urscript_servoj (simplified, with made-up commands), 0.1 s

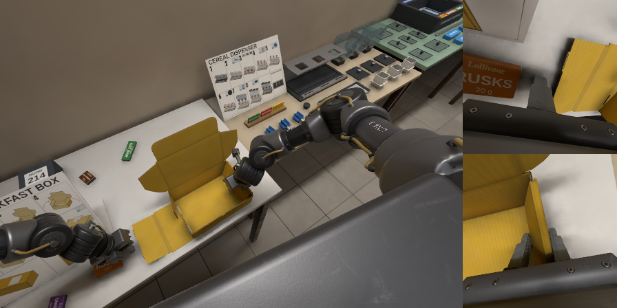R joints 61 32 -112 94 -31 -43 -54, 496 -205 32, 40 7 -92, 17 -99 0, 32. L joints 66 34 -123 96 -31 -18 -28, 406 214 16, 4 -24 -97, 16 -96 24, 0. Torso joints 896. Base. Camera 117 -29 802, 53 -23 -81, -40 -92 0
right: servoj([1.0615, 0.5578, -1.9599, 1.6377, -0.5439, -0.7463, -0.9511])
right: rq_move(180)
left: servoj([1.1474, 0.6014, -2.1505, 1.6747, -0.5334, -0.3131, -0.4920])
left: rq_move(255)
set_torso([0.896])
set_base([0.000, 0.000, 0.0000])

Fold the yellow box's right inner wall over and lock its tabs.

right: servoj([1.0615, 0.5635, -1.9644, 1.6373, -0.5314, -0.7504, -0.9625])
right: rq_move(187)
left: servoj([1.1463, 0.6004, -2.1506, 1.6726, -0.5327, -0.3124, -0.4927])
left: rq_move(254)
set_base([0.000, 0.000, 0.0005])
